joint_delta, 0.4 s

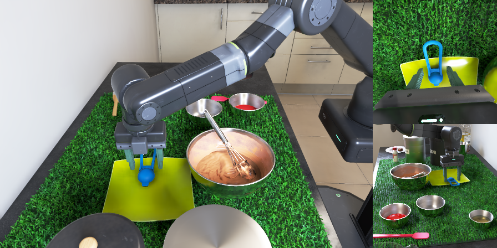R joints -28 70 34 -4 77 -66, 734 265 42, 0 -8 -100, -100 -9 0, 59. Torso joints 449. Camera 588 759 509, 7 -82 -57, -100 -7 -2

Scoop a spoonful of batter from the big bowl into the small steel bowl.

R549465542594459426500
